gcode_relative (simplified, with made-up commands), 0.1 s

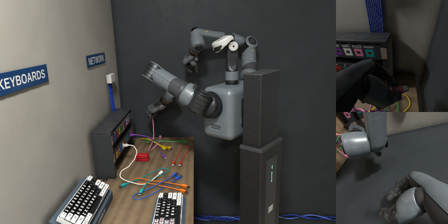R 432 -164 460, 9 -66 -74, 97 23 -9, 9, tips 25 28 124, 25 64 124, 6 44 75, -13 40 67. L 634 21 176, 49 -24 -84, -40 -92 3, 0, tips 24 -39 124, 25 -64 126, 6 -43 75, -13 -40 67. Base. Camera -759 1256 674, 69 -68 -25, -71 -70 -5

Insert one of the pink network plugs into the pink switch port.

T1 G91 G1 X0.0 Y0.0 Z0.0 A0.0 B0.0 C0.0 S9.7
T2 G91 G1 X-2.9 Y7.7 Z0.3 A0.2 B0.1 C5.8 S0.0
